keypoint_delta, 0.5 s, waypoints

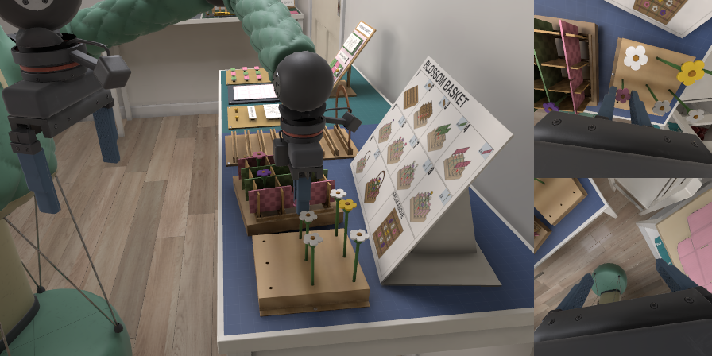R -224 250 469, 0 100 0, -26 0 -97, 110. L 47 410 656, 0 100 0, 9 0 -100, 24. Camera 516, -1 48 87, 100 3 0

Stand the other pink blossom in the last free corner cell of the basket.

R500500500500500500501500500 L499490500502500505502500496
